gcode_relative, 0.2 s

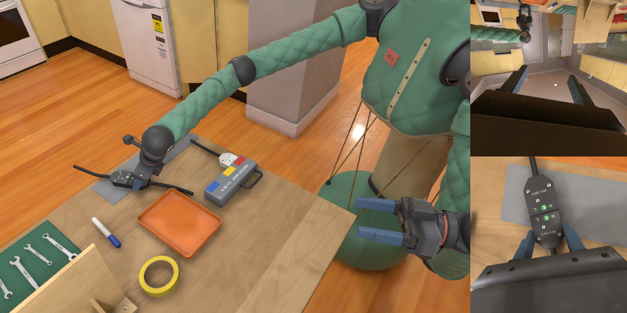R 1039 -36 22, 38 -25 -89, -54 -84 1, 54. L 628 457 271, 82 -57 -7, 57 79 23, 80. Camera 984 719 792, -24 -68 -70, -94 34 -1

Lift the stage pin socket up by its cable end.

T1 G91 G1 X0.1 Y-1.2 Z0.1 A0.4 B-0.1 C0.0 S44.3
